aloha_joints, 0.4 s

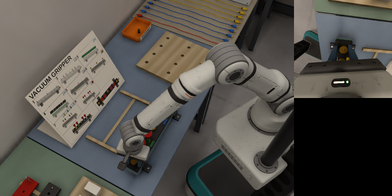R joints -76 41 94 0 45 -54, 203 562 77, 0 0 -100, 77 63 0, 33. Torso joints 489. Base. Camera -238 788 1177, 49 -32 -81, -54 -84 0
[-1.322, 0.717, 1.640, -0.001, 0.785, -0.936, 0.30, 0.489, 0.000, 0.000, 0.000]

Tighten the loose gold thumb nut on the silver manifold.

[-1.321, 0.714, 1.642, -0.001, 0.784, -1.857, 0.30, 0.489, 0.000, 0.000, 0.000]
